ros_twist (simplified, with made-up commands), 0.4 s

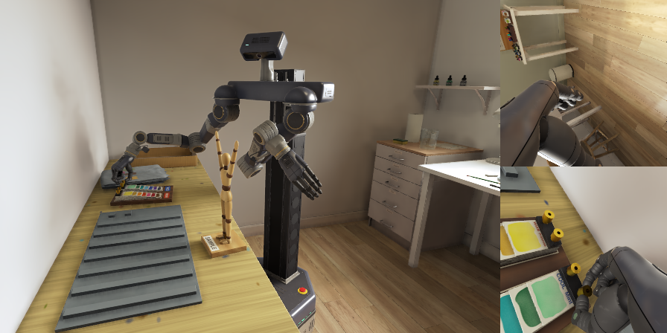R 482 -509 49, -1 0 -100, 100 3 -1, 2, tips 17 35 106, 18 60 107, 7 44 72, -10 40 64, -21 39 58. L 199 341 186, -70 29 -65, -58 -76 29, 96, tips 15 12 123, 21 -106 124, 4 -106 125, -13 -107 122, -28 -104 102. Base. Camera 1057 883 533, -70 -66 -27, -69 72 1

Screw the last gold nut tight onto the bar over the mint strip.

right_twist: {linear: {x: -0.003, y: 0.003, z: 0.003}, angular: {x: -0.02, y: 0.01, z: -1.85}}
right_gripper: {position: 0.000}
right_thumb: {thumb_x: -0.001, thumb_y: -0.003, thumb_z: 0.003}
right_index: {index_x: -0.001, index_y: 0.003, index_z: 0.005}
right_middle: {middle_x: 0.000, middle_y: 0.000, middle_z: -0.007}
right_ring: {ring_x: 0.000, ring_y: 0.001, ring_z: -0.007}
right_little: {little_x: 0.002, little_y: 0.002, little_z: -0.006}
left_twist: {linear: {x: 0.000, y: 0.000, z: 0.000}, angular: {x: 0.00, y: 0.00, z: 0.00}}
left_gripper: {position: 0.096}
left_thumb: {thumb_x: 0.000, thumb_y: 0.000, thumb_z: 0.000}
left_index: {index_x: 0.000, index_y: 0.000, index_z: 0.000}
left_middle: {middle_x: 0.000, middle_y: 0.000, middle_z: 0.000}
left_ring: {ring_x: 0.000, ring_y: 0.000, ring_z: 0.000}
left_little: {little_x: 0.000, little_y: 0.000, little_z: 0.000}
cmd_vel: {linear: {x: 0.000, y: 0.000}, angular: {z: 0.000}}
